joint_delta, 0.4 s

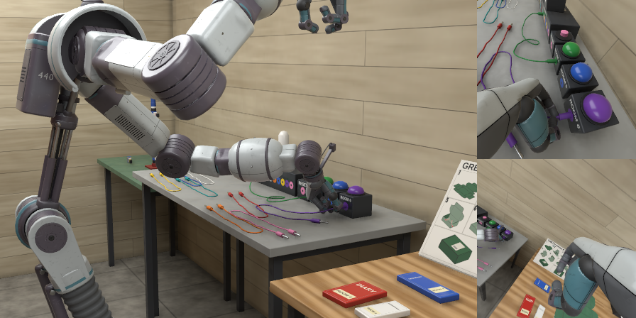R joints 8 82 50 120 88 -99 24, 450 -525 593, 0 0 -100, 100 0 0, 10, tips 24 37 133, 26 80 135, 9 54 93. L joints 55 0 -48 66 0 -86 151, 839 -76 22, 57 -36 -74, 1 -90 43, 0, tips 21 -49 131, 28 -64 135, 9 -56 79. Torso joints 541. Base. Camera -356 -1677 553, 45 88 -17, 89 -46 -1

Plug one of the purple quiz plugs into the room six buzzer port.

R498499498500499501500499t500500500i500500500m500500500 L498500503505501495496500t506482490i504518487m500501501 B500500500
